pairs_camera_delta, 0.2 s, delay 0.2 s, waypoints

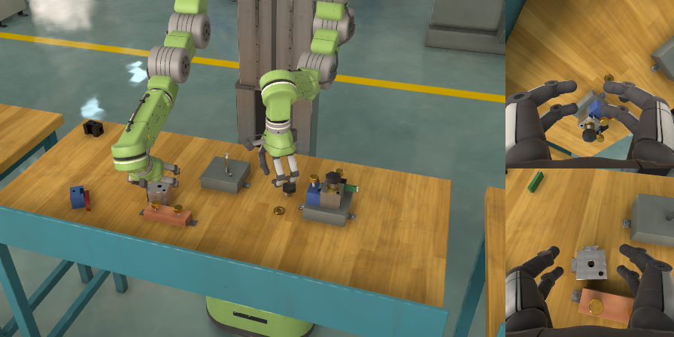R -274 25 1555, 9 23 97, 99 5 -10, 88, tips 18 -52 147, 18 52 147, -18 52 147, -18 -52 147. L 63 25 1389, 1 82 57, -38 -52 76, 33, tips 18 25 131, 18 -25 130, -18 -25 130, -18 25 130. Base. Camera 991, -2 -82 -57

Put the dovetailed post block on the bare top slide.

R: position x=-1 y=+5 z=+4 rotation rx=-0.2 ry=-0.1 rz=-0.3 grip=-8 thumb thumb_x=+0 thumb_y=+5 thumb_z=+0 index index_x=+0 index_y=-4 index_z=+0 middle middle_x=+0 middle_y=-4 middle_z=+0 ring ring_x=+0 ring_y=+4 ring_z=+0 | L: position x=+0 y=+0 z=+0 rotation rx=+0.0 ry=-0.2 rz=+0.0 grip=-1 thumb thumb_x=+0 thumb_y=+0 thumb_z=+0 index index_x=+0 index_y=+0 index_z=+0 middle middle_x=+0 middle_y=+0 middle_z=+0 ring ring_x=+0 ring_y=+0 ring_z=+0 | base forward=+0 left=+0 turn_left=+0.0
